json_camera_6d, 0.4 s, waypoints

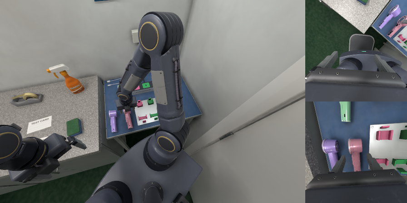R -161 57 737, -14 48 86, 95 -19 26, 64. L -287 193 383, 0 54 84, 69 -61 39, 110. Base. Head -45 58. Camera 736, 0 -53 -85
{"right": {"position": [-0.161, 0.057, 0.737], "rotation": [-0.290, -0.855, 0.431, 0.946, -0.189, 0.263], "gripper": 0.064}, "left": {"position": [-0.287, 0.193, 0.383], "rotation": [-0.720, -0.587, 0.371, 0.694, -0.607, 0.386], "gripper": 0.110}, "base": [0.000, 0.000, 0.000], "head": [-0.785, 1.008]}

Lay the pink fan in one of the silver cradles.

{"right": {"position": [-0.174, 0.060, 0.788], "rotation": [-0.293, -0.854, 0.429, 0.946, -0.192, 0.262], "gripper": 0.064}, "left": {"position": [-0.286, 0.194, 0.383], "rotation": [-0.720, -0.587, 0.371, 0.694, -0.607, 0.387], "gripper": 0.110}, "base": [0.000, -0.001, 0.001], "head": [-0.783, 1.006]}
